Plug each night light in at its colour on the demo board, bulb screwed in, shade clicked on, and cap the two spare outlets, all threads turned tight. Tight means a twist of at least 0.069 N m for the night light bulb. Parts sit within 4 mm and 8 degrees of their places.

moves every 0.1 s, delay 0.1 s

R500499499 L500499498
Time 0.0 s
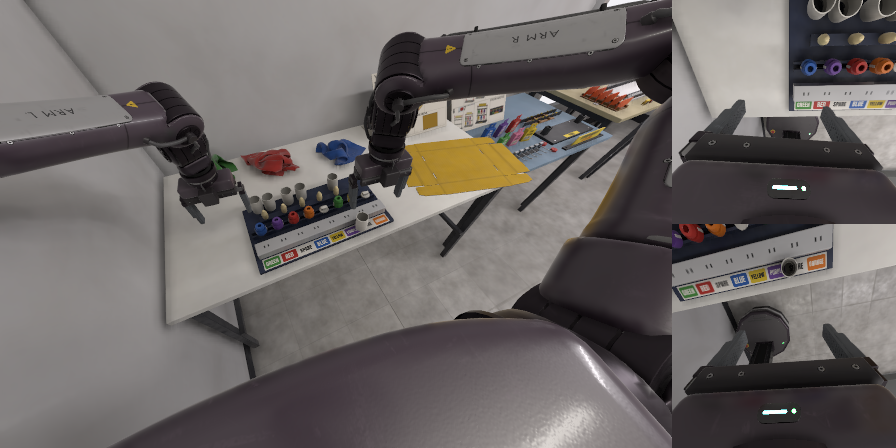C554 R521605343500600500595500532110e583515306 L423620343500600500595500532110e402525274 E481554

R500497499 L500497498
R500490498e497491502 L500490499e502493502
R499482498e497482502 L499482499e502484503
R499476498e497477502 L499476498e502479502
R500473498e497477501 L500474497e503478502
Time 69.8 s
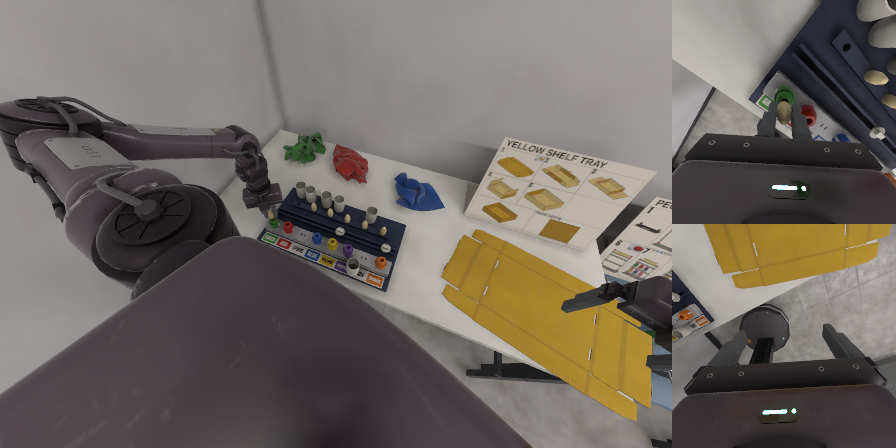C557 R608604260500600500572500430110e605514188 L440662362500600500598500521019e398551316 E544557

L500504499
L500504499
L500502498
L500501498500504500500
L500500499500524500500
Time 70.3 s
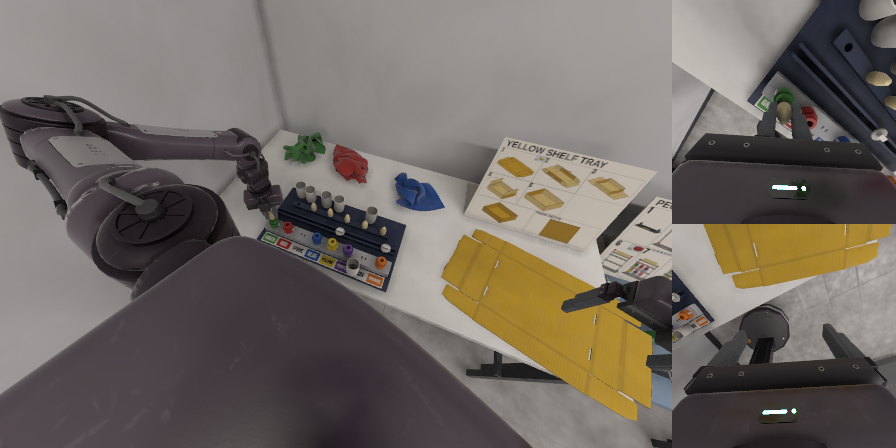C557 R608604260500600500572500430110e605514188 L440664362500600500598500519019e398551317 E544557

L500500499500546500500
L500500499500556500500
L500500499500558500500
L500500499500558500500e501500503
L500501498500558500500
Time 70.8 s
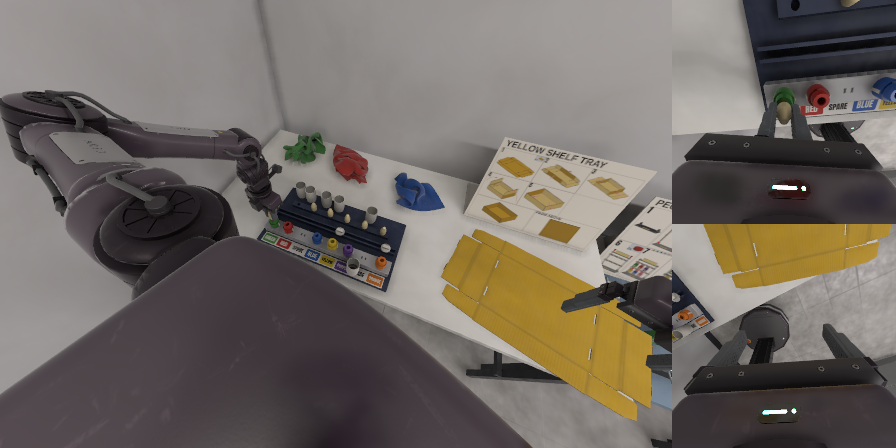C557 R608604260500600500572500430110e605513188 L440664362500600500568500427019e399550318 E544557

L500501498501558500500
L500501498500558500500
L500500498500558500500
L500500498500558500500e500501502
L500500498500558500500
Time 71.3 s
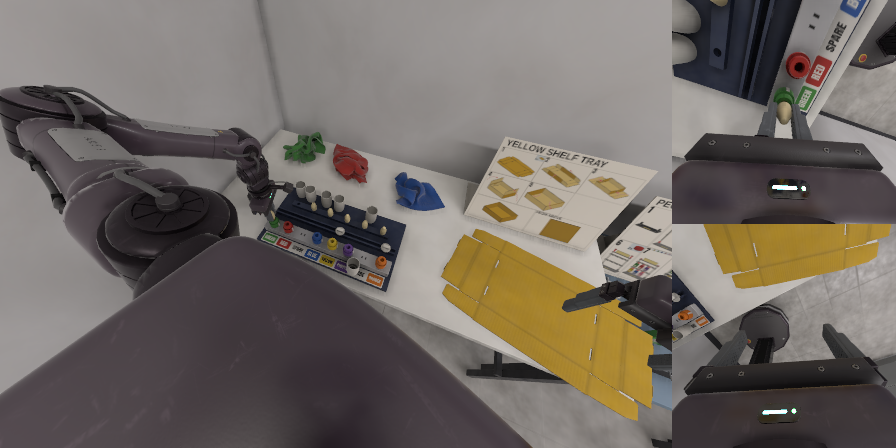C557 R608604260500600500572500430110e604513188 L440663362500600500465500406019e399549318 E544557

L500500498500558500500
L500500498500557500500
L500500498500557500500
L500500498500558500500e501502503
L500500498499558500500
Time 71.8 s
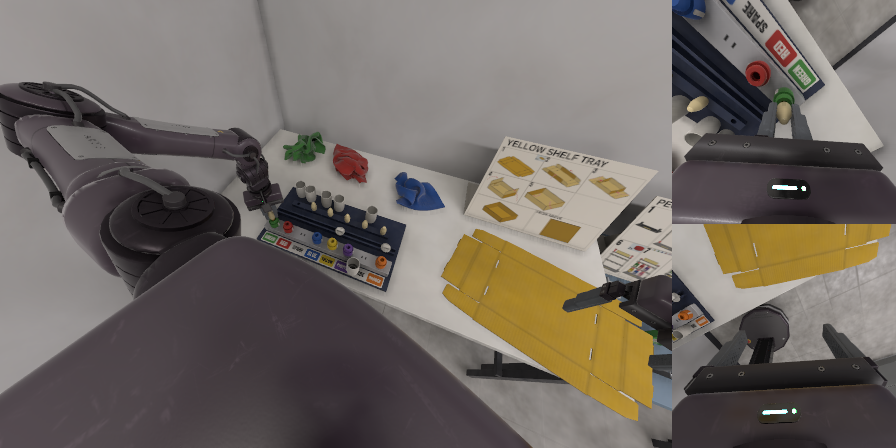C557 R608603260500600500572500430110e604513188 L440663362500600500402500478019e399548319 E544557

L500500498499558500500
L500500498500558500500
L499500498500558500500
L499500498500558500500
Re501500502 L500500498500557500500e501503501
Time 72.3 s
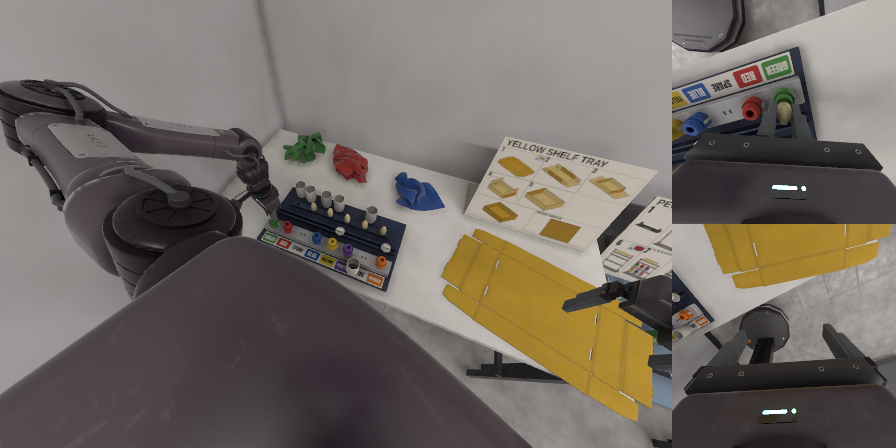C557 R608604260500600500572500430110e604513188 L440664362500600500438500578019e400547319 E544557

L500500499500556500500
L500500499499551500500
L500500499500541500500
L500500498500524500500
hold
